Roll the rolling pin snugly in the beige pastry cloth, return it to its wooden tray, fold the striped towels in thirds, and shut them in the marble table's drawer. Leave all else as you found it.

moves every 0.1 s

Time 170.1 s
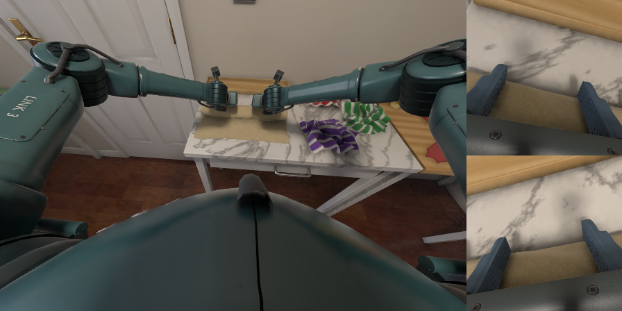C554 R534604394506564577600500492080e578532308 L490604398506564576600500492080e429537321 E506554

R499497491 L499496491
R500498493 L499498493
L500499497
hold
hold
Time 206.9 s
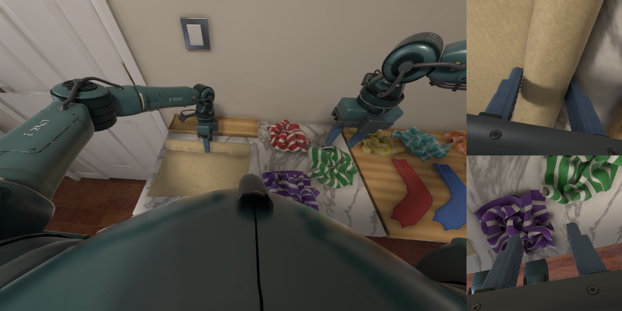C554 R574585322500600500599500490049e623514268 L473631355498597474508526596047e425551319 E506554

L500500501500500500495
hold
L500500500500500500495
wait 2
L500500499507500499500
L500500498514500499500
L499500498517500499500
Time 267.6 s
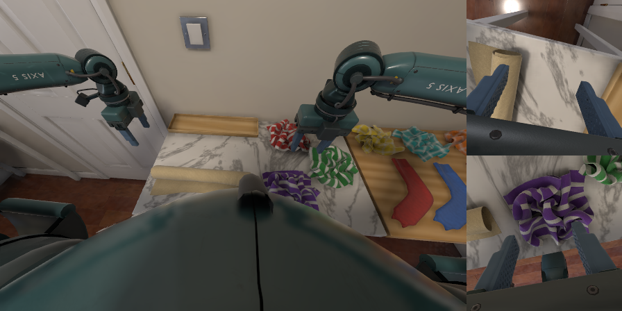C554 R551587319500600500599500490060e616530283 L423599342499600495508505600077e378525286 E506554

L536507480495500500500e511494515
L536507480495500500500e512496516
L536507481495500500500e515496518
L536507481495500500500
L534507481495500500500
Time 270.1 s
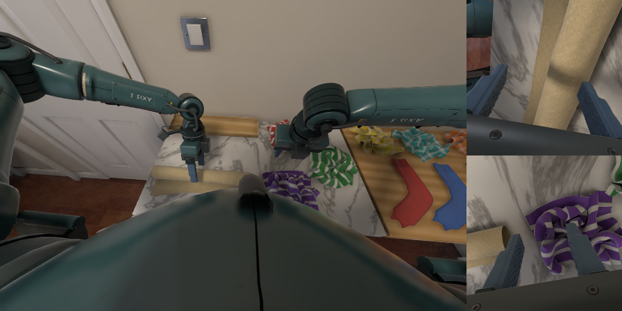C554 R538596321504595530600499490044e610532290 L469617317497593463508538592079e409530314 E506554

R477515503517499499500
R478515504516499498496
R478515504516499498500
R476514504516500499500
R473516506515500500500
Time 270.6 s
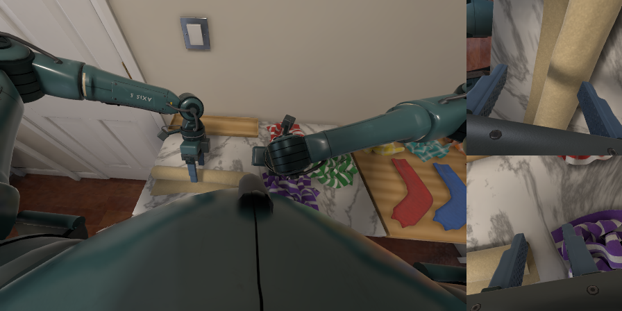C554 R526604323506582557600499491040e596539300 L469617317497593463508538592079e409530314 E506554

R471518509513500499497
R470519509512499499500
R469519509512499500500
R469519509512500500500e459517510
R471519509511500499500e455509509
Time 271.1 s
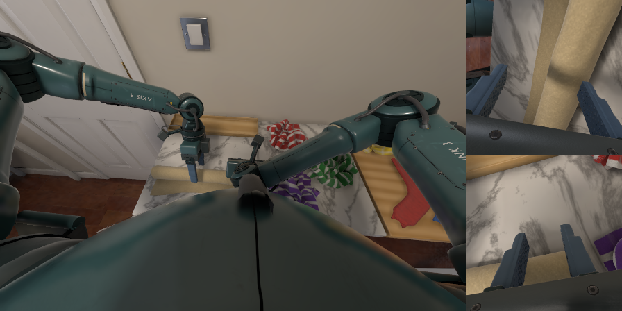C554 R510614328507568573600500491037e575550307 L469616317497593463508537592079e409530314 E506554

R479519510507500500500e468503506
R487519511503500500497e483506502
R492519511
R493519511
R492519511
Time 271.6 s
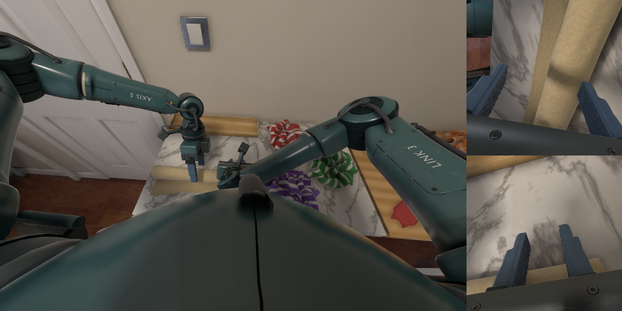C554 R503624334507564576600500491034e564554309 L469616317497593463508538592079e409530314 E506554

R492517510
R495512506
R498507500
R500504497
R500503497
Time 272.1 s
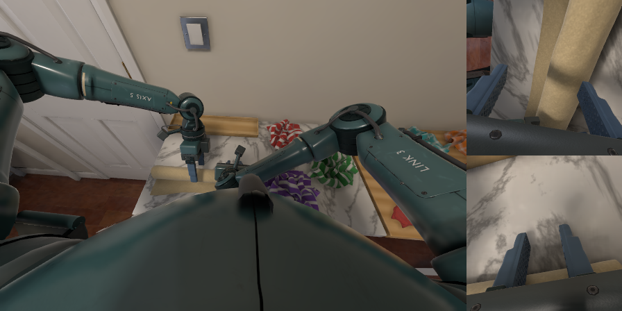C554 R501629335507564576600500491034e562557308 L469616317497593463508538592079e409530314 E506554

R500502498
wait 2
R500501499
R500502498
R500502498
hold
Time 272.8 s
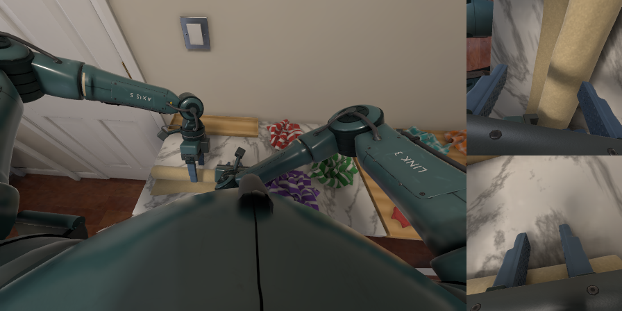C554 R501630334507564576600500491034e561558308 L469616317497593463508538592079e409530314 E506554

hold
R500501499
R500502498
hold
hold
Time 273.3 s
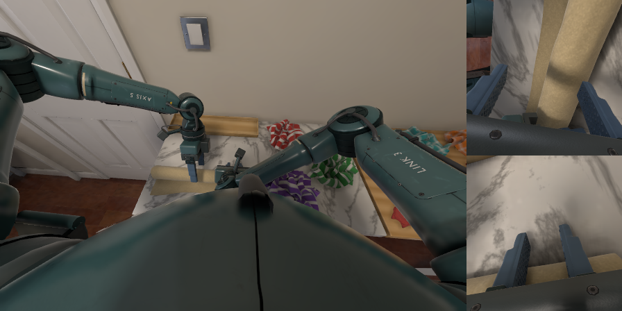C554 R501630334507564576600500491034e561558308 L469616317497593463508538592079e409530314 E506554

hold
R500502499
R500503498
hold
hold
hold
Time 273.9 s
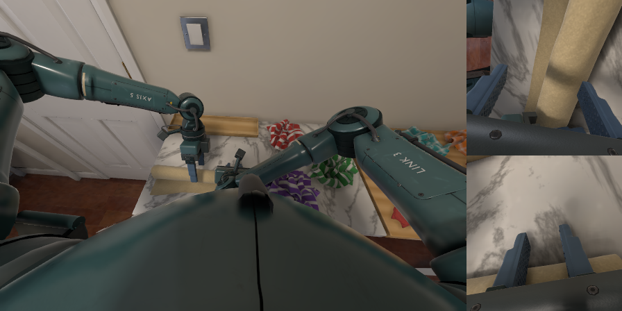C554 R501630334507564576600500491034e561558308 L469616317497593463508538592079e409530314 E506554

R500501496
R500500492
R499499491
R499498491
R499498491
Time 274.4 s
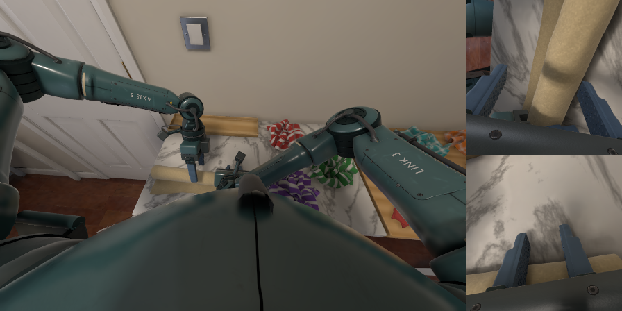C554 R501630330507564576600500491034e561559307 L469616317497593463508538592079e409530314 E506554

R499498491
R499497491
R500497491
R499498491
R500498491e495496501
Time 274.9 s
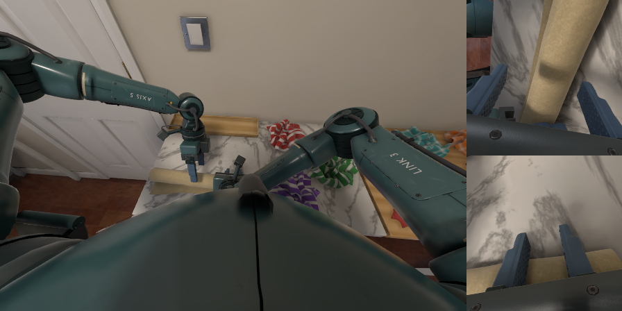C554 R501628325507564576600500491034e560559307 L469616317497593463508538592079e409530314 E506554

R500498491e493493502
R500498492e492493502
R500498492e494494502
R499497492e496498501
R499497491e496498501
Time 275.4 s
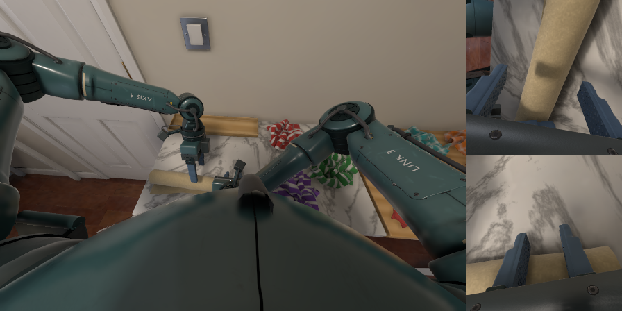C554 R500626321507564576600500491034e557556308 L469616317497593463508538592079e409530314 E506554

R500497491e493495501
R500497492e493492502
R500497493e491493501
R500498495
hold
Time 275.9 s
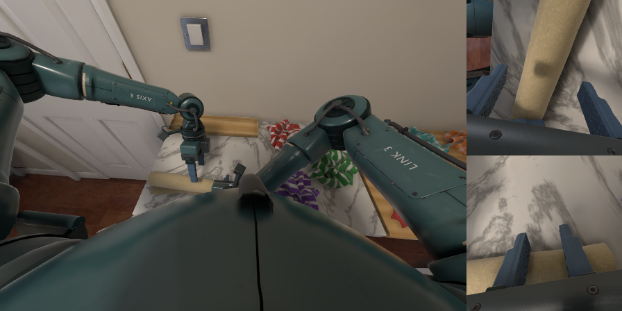C554 R500625317507564576600500491034e553554309 L469617317497593463508538592079e409530314 E506554

hold
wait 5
L500501500
L499507497500501500500
L499514493500502500500
L499518491500503500500
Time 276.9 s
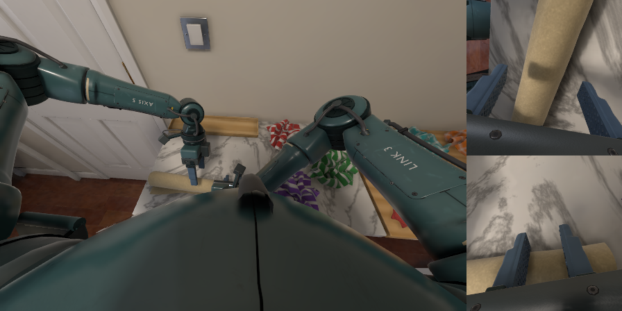C554 R500625317507564576600500491034e553554309 L469619316496593463509538592079e409532314 E506554

L499518492500503500500
L499518492500503500500
L499517492500502500496
L499512494
L500507496500501500496
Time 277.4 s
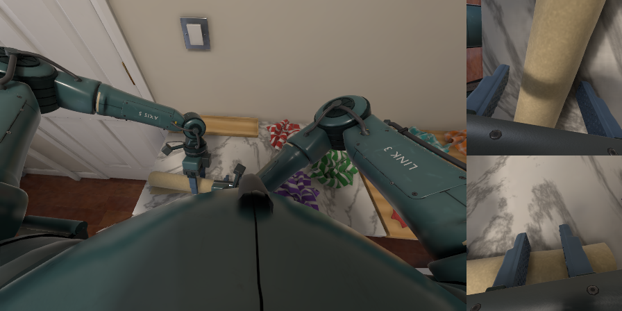C554 R500625317507564576600500491034e553554309 L468628311495593463513538592072e410536315 E506554

L500505497
L499505497500500500500
L499503498
L500501499
hold
L500500500500500500495
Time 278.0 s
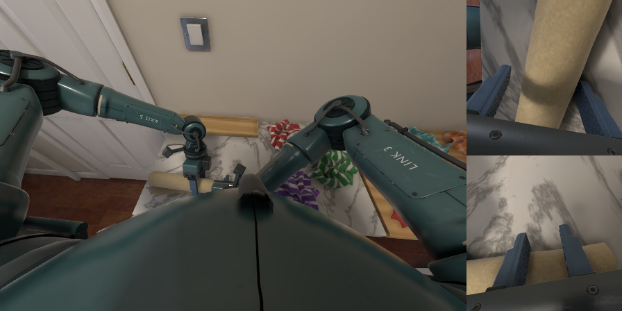C554 R500625317507564576600500491034e553554309 L468630310494593463513538592072e411537315 E506554

hold
L500501501
hold
L500500500500500500495
L500500500
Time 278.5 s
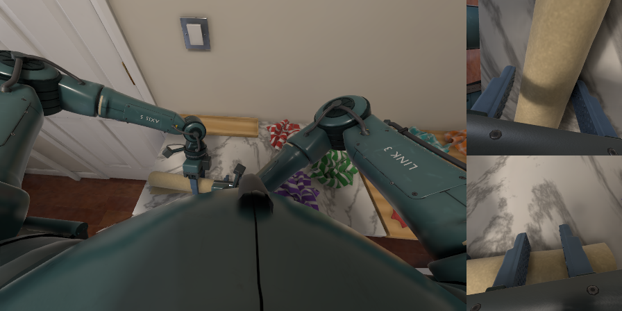C554 R500625317507564576600500491034e553554309 L468630310494593463513538592062e411538315 E506554

hold
hold
L500501500500500500495
hold
hold
hold
